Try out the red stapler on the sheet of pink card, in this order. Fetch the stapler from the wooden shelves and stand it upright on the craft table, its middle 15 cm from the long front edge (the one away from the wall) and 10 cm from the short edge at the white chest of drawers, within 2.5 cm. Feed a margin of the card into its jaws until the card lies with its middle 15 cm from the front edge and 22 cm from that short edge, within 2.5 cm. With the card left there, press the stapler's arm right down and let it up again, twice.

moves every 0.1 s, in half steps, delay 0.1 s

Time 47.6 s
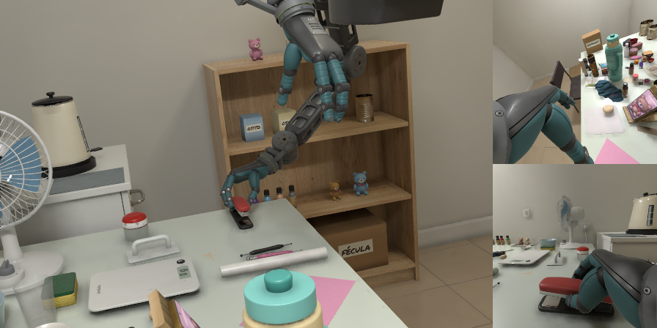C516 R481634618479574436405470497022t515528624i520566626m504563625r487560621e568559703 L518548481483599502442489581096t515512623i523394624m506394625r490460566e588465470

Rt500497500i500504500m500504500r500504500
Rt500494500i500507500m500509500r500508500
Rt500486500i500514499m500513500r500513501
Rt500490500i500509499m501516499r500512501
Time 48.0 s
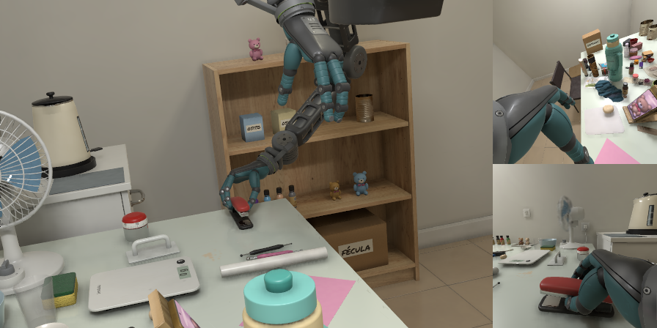C516 R481634618479574436405470497034t515522624i520573626m504570625r487566621e568560703 L518548481483599502442489581096t515512623i523394624m506394625r490460566e588465470

Ri501504500m500508500r500511501
hold
hold
hold
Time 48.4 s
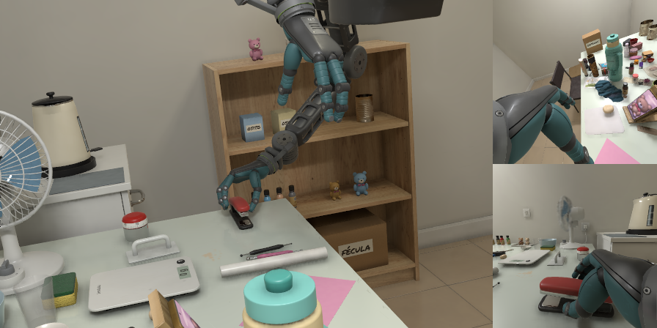C516 R481634618479574436405470497051t515514624i521579626m504580625r487580622e568560703 L518548481483599502442489581096t515512623i523394624m506394625r490460566e588465470

Rm500499500
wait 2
R502488508i500501499m500501500r500501500
R506474515t500498500i500503499m500503500r500503500
R510460522i500503500
R516454527502500501500
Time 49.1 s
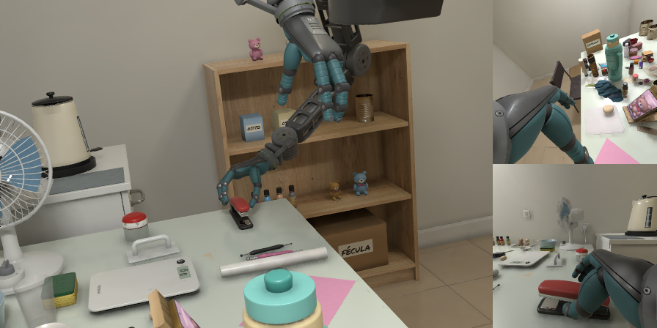C516 R481630620479574436405470497053t515513624i521581625m504581625r487581622e571559703 L518548481483599502442489581096t515512623i523394624m506394625r490460566e588465470

R524448533508500508500
R535444538514498513500
R542442540519498518500
R548444541524496520500
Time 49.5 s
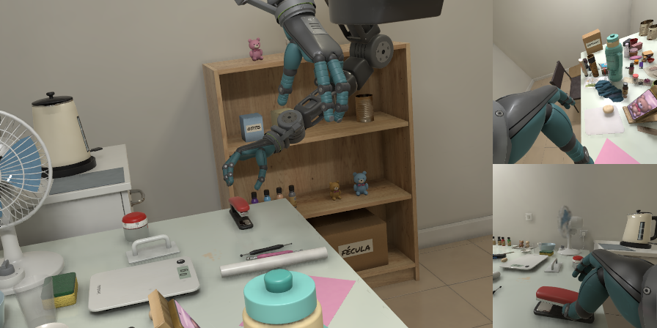C516 R487620627475577441407465494055t515512624i521582625m504582625r487582622e587554700 L518548481483599502442489581096t515512623i523394624m506394625r490460566e588465470

R552446540527496524500
R550448540525496524500
R542456532520496519500
R531468523514496515500
